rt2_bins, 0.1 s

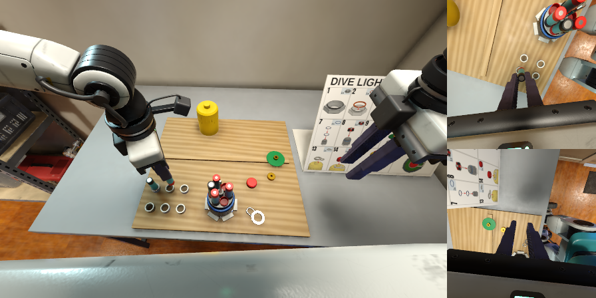R 301 -264 1026, 0 0 -100, -99 11 0, 25. L 350 139 937, 1 0 -100, -92 -39 -1, 17. Base. Head -2 55. Camera 142 -2 1324, 57 -2 -82, -4 -100 0

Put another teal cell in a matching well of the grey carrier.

0 128 128 128 128 128 128 206 125 116 141 128 129 137 234 128 128 128 128 128
